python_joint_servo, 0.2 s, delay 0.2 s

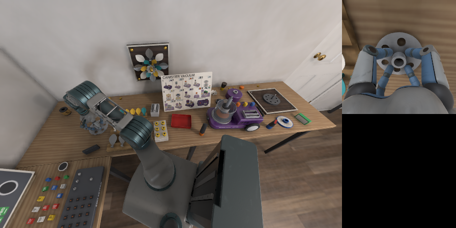R joints 33 -26 56 74 0 50 8, 675 -147 29, 0 0 -100, 97 -26 0, 51, tips 0 -35 158, 35 0 157, 0 35 157, -35 0 158. Torso joints 577. Base. Head -69 52. Camera -33 93 782, 22 -57 -79, -93 -36 0
arm.servo_j([0.570, -0.452, 0.972, 1.296, 0.002, 0.875, 0.145])
arm.gripper.move(0.051)
arm.move_thumb(0.000, -0.035, 0.158)
arm.move_index(0.035, 0.000, 0.157)
arm.move_middle(0.000, 0.035, 0.157)
arm.move_ring(-0.035, 0.000, 0.158)
torso.move(0.577)
base.move(0.000, 0.000, 0.000)
head.move(-1.204, 0.907)

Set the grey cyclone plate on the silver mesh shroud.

arm.gripper.move(0.035)
arm.move_thumb(0.000, -0.024, 0.158)
arm.move_index(0.027, 0.000, 0.158)
arm.move_middle(0.000, 0.027, 0.157)
arm.move_ring(-0.027, 0.000, 0.158)
